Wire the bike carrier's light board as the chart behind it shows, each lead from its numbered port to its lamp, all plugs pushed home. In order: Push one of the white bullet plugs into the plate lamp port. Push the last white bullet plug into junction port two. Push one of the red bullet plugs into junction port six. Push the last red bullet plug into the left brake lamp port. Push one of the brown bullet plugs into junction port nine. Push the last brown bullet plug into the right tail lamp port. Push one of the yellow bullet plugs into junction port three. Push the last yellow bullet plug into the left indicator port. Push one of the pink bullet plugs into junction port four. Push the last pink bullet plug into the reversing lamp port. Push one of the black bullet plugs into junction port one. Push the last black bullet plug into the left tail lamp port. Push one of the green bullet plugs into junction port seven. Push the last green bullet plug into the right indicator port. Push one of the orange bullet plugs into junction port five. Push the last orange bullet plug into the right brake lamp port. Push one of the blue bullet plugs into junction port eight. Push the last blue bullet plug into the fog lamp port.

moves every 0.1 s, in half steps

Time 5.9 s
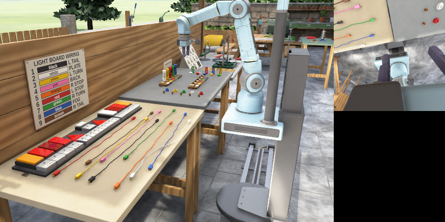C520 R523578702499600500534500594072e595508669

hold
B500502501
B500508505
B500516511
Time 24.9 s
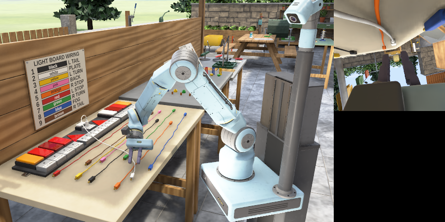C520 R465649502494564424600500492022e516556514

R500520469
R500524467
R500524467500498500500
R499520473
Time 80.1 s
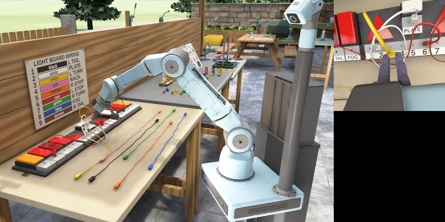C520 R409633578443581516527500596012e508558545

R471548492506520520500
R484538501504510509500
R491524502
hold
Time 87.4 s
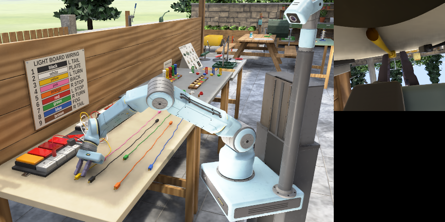C520 R414656492474565428594500466016e494580509

hold
hold
hold
hold
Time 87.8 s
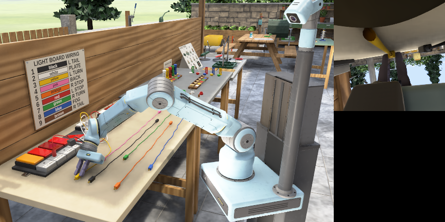C520 R415656492474565428594500466012e494580509

R500490500505494497500
R502480500511486496500e503500494
R504468501521474496500e503500494
R506462501528464493500e500502498
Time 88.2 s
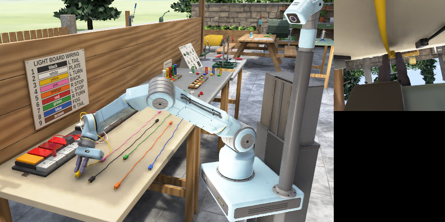C520 R415652492483571432597501477012e495580508

R505458505532460494500
R504462509533460496500
R506462509535458499500
R508464512535458501500
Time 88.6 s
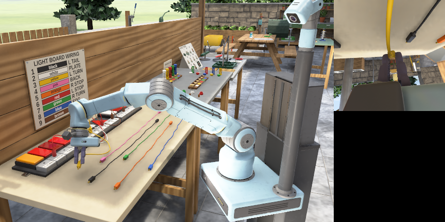C520 R416643494503587450600501507012e493581508

R509466514534458505500
R511468518533458507500
R512466521533458510500
R508468520532458512500
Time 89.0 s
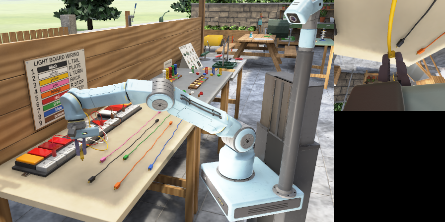C520 R419636498509596475592501538012e495580507

R502470521532458514500
R494474521529458518500
R484476521527458520500
R474478517526458521500
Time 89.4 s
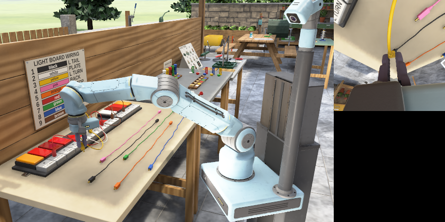C520 R417630503500600499575501566012e499577504

R460486515526460525500
R453490513523458527500
R443498511519458528500
R433506507517458530500
